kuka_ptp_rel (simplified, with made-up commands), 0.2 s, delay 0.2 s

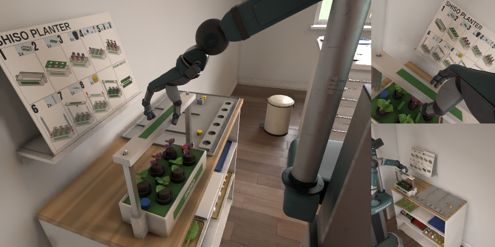R joints -100 8 110 22 14, -57 530 1130, -16 3 -99, 2 100 3, 54, tips 15 12 124, 21 81 125, 4 81 125. Torso joints 649. Base. Camera -548 247 1438, 79 35 -51, 38 -92 -4

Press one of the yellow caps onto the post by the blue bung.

PTP_REL {A1 1.84, A2 -2.74, A3 1.48, A4 1.30, A5 0.10}
GRIP(34.8)
SET_thumb({thumb_x 0.0, thumb_y -4.5, thumb_z 0.1})
SET_index({index_x 0.0, index_y 4.5, index_z 0.1})
SET_middle({middle_x 0.0, middle_y 5.5, middle_z 0.1})
